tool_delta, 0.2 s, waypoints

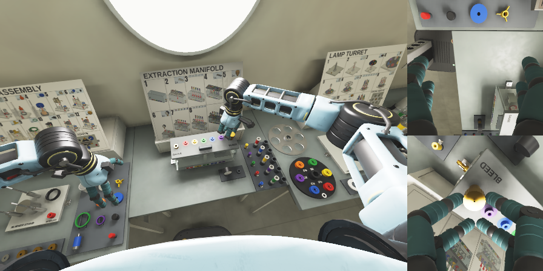R 108 547 396, 0 100 0, -61 0 -79, 25, tips 18 -21 130, 19 20 131, -19 9 127, -19 -8 127. L -296 498 162, 0 100 0, -19 0 98, 112, tips 19 66 131, 19 -66 131, -19 -66 131, -19 66 131. Base. Head -5 55. Camera 717, 0 82 57, 100 0 0

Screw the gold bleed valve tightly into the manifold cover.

R499500500500500495504t500498500i500502500m500507502r500492502 L500500500500500500500t500500500i500500501m500500501r500500500 B500500500 E499500
